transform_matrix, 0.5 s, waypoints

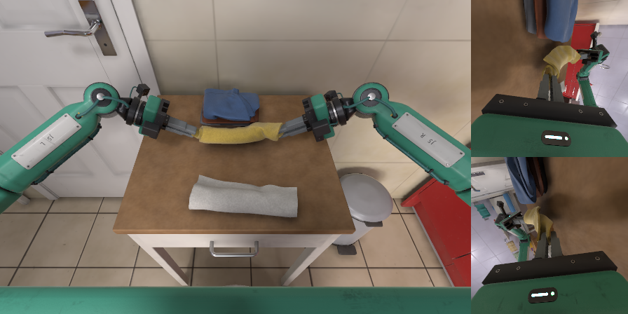R 554 -121 861, 0 88 -48, -8 -48 -88, 7. L 554 118 863, 0 -88 -47, -14 -47 87, 5. Base. Head 0 52. Camera 130 0 1299, 61 0 -79, 0 -100 0
right matrix: 0.997 -0.080 -0.001 0.554 -0.037 -0.475 0.879 -0.121 -0.071 -0.876 -0.477 0.861; gripper: 0.007
left matrix: 0.990 -0.142 -0.001 0.554 -0.067 -0.465 -0.883 0.118 0.125 0.874 -0.470 0.863; gripper: 0.005
base: 0.000 0.000 0.000
head: 0.001 0.908

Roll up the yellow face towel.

right matrix: 0.989 -0.145 0.004 0.560 -0.077 -0.501 0.862 -0.121 -0.123 -0.853 -0.507 0.839; gripper: 0.004
left matrix: 0.992 -0.123 -0.004 0.560 -0.063 -0.482 -0.874 0.119 0.106 0.868 -0.486 0.840; gripper: 0.000
head: 0.001 0.906
